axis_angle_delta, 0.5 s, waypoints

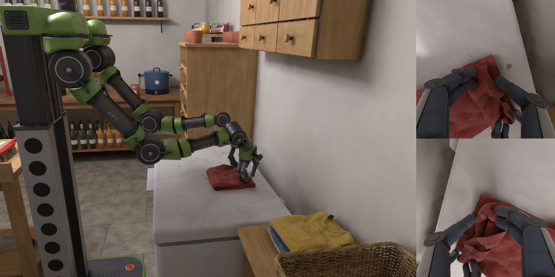R 734 -101 900, 10 3 -99, -84 -53 -10, 32, tips 0 -25 145, 12 24 146, -12 24 147. L 731 22 902, 11 -2 -99, 86 -50 10, 33, tips 0 25 145, 12 -25 146, -12 -25 146. Base. Camera 374 -1263 1484, 14 94 -32, 99 -15 1

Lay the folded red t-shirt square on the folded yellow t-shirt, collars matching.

right position: 3.9 0.1 0.1; rotation: 0.09 -1.00 0.00 8.5; gripper: 3.2; thumb: 0.0 0.0 0.0; index: 0.0 0.0 0.0; middle: 0.0 0.0 0.0
left position: 3.9 -0.1 0.1; rotation: -0.10 -1.00 0.00 8.2; gripper: 3.3; thumb: 0.0 0.0 0.0; index: 0.0 0.0 0.0; middle: 0.0 0.0 0.0
base: 0.0 0.0 0.0
